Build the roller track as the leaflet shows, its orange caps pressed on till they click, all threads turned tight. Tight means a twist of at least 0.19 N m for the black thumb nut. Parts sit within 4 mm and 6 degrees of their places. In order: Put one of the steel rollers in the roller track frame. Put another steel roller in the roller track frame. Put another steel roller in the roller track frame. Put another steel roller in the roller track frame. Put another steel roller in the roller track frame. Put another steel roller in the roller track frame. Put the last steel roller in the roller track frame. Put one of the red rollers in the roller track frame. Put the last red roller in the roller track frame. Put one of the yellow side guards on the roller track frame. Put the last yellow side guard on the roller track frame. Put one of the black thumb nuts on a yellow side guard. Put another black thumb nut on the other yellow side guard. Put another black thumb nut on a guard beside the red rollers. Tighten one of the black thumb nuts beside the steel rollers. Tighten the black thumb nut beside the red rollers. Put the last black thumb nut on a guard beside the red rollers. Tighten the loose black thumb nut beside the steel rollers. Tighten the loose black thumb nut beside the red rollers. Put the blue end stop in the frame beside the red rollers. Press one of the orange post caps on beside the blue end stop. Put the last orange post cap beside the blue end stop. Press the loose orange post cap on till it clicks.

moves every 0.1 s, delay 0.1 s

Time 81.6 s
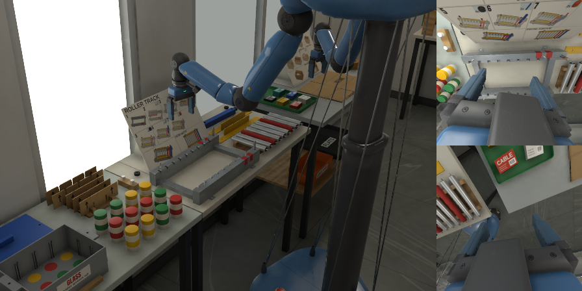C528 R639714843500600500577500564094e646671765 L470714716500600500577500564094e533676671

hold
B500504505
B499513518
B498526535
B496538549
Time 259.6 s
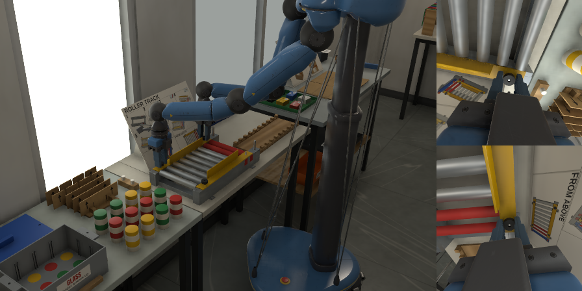C528 R495754742500600500426500568023e572701761 L450754683500600500430500429025e527677669

R500501500500554500500 L500500501500557500500
R499501500500554500500 L500500501500557500500
R499501500501554500500 L500501501500557500500
R499501500501554500500 L501501501500557500500
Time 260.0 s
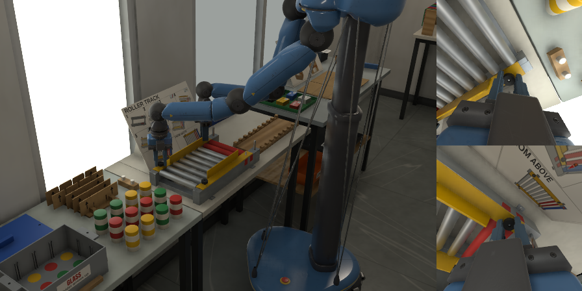C528 R495754742500600500499500600023e572701761 L450754683500600500400500507025e527677669

R499501501500554500500 L501501501500557500500
R499501501500554500500 L501501501500557500500
R499501501501554500500 L502501501500557500500
R499501501501554500500 L502501501500557500500
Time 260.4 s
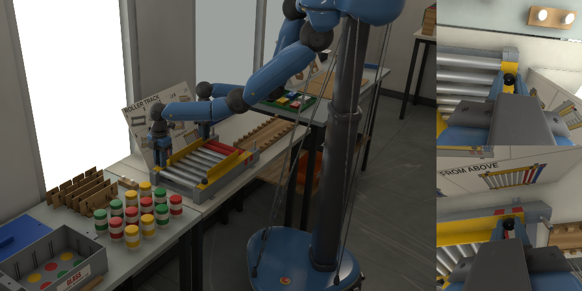C528 R495754742500600500572500570023e572701761 L450754683500600500442500581025e527677669

R500501501501554500500 L502501500500557500500
R500501502501554500500 L502501500500556499500
R500501502501554500500 L502501500500556499500
R500501502501555500500 L502501500499557500500
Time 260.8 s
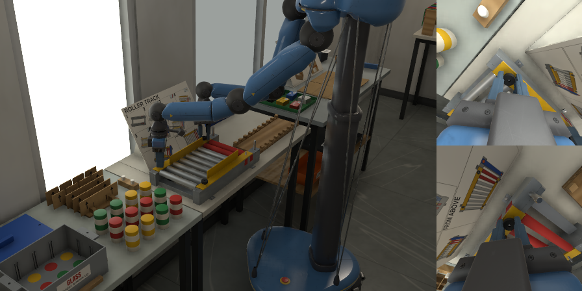C528 R494754742500600500600500496023e572701761 L450754683500600500524500597025e527677669

R500501502501555500500 L502501499499557500500
R501501502501554500500 L502501499499557499500
R501501502501550500510 L502501499499557500500
R501501502501533500509 L502501499499556500500
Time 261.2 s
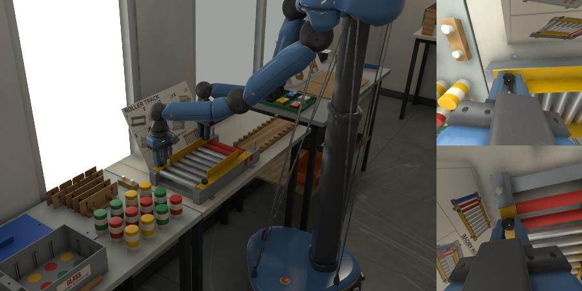C528 R494754742500600500566500425023e572701761 L450754684500600500590500544025e527677669

R501501501501511500500 L501501499499556500500
R501501501501481500500 L501501499499557500500
R501501501500455500500 L501502499499557500500
R500500500500444500500 L501502499500557500500
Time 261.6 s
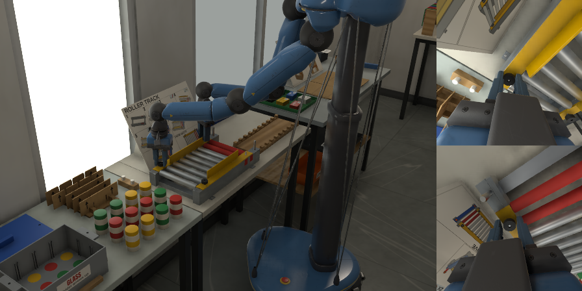C528 R494755742500600500568500427032e572701761 L450754684500600500592500461025e527677669

R500499500500443500500 L500502499500557500500
R500499500500442500500 L500502499500557500500
R500500500500442500500 L500502499500553500510
R499500500500443500500 L500502499500534500507
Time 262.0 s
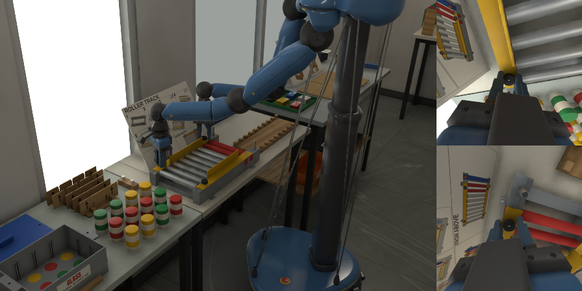C528 R495754742500600500600500506032e572701761 L450754684500600500530500405025e527677669

R499500500500443500500 L500502499500510500500
R500500500500442500500 L500502500500480500500
R500500500500442500500 L500502500500455500500
R500500500501442500500 L499500500500444500500
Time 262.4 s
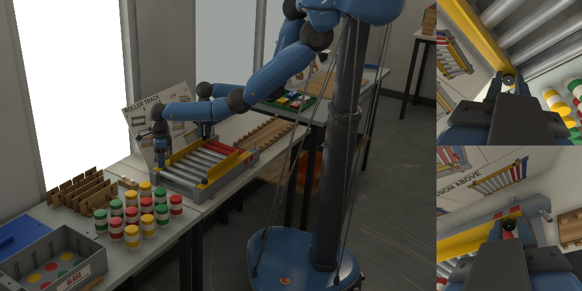C528 R494754742500600500559500581032e572701761 L450754683500600500533500405032e527677669

R500500500501442500500 L500499500500442500500
R501500500500442499500 L500499500500442500500
R500500500500443499500 L500500500500442500500
R500500500500443500500 L500500500500442500500
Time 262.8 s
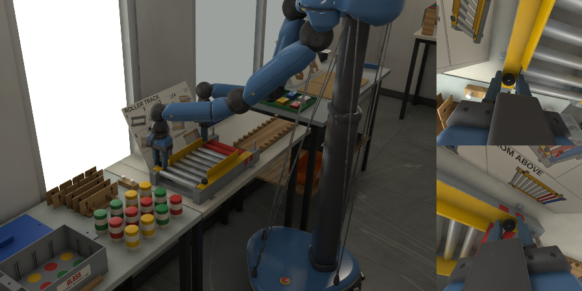C528 R495755742500600501475500597032e572701761 L450754683500600500594500465032e527677669

R500499500500442500500 L500499500500443500500
R500499500500442500500 L500499500500443500500
R500500500500443500500 L501500500500442500500
R500500500500443500500 L501500500500442500500
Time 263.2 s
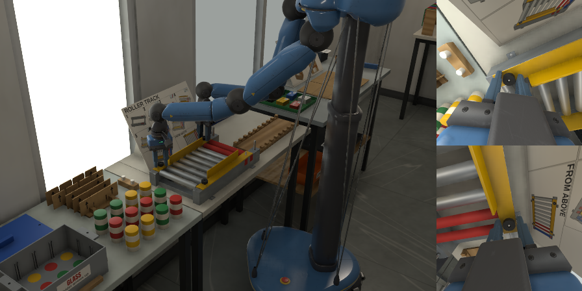C528 R494754742500600501409500542032e572701761 L450754683500600500587500550032e527677669

R501500500500442500500 L500500500500443500500
R500500500500442500500 L500500500500443500500
R500500500500443500500 L500499500500442500500
R500499500500443500500 L500499500500442500500
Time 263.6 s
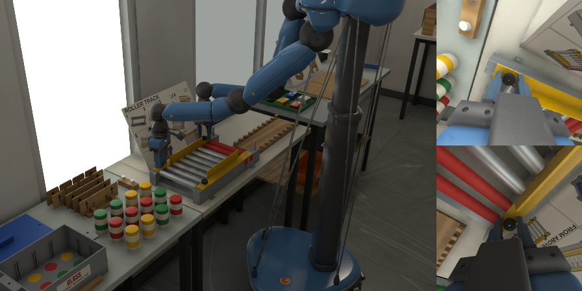C528 R494755742500600500410500457032e572701761 L450754683500600500517500599032e527677669

R501499500500442500500 L500500500500443500500
R501500500500442500500 L501500500501443500500
R500500500500447500481 L500499500501442500500
R500500500500465500500 L500500500500442500500
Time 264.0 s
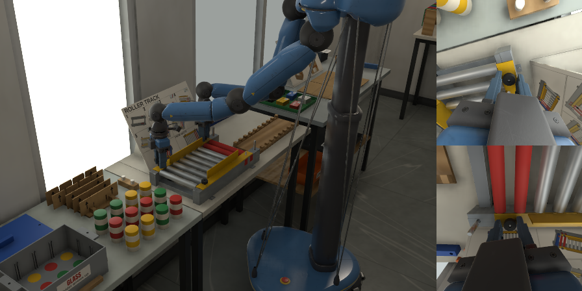C528 R494754742500600500475500403032e572701761 L450754683500600500435500576032e527677669

R500500500500485500500 L500500500500443500500
L500500500500443500500
L500499500500442500500
L500499500500442500500
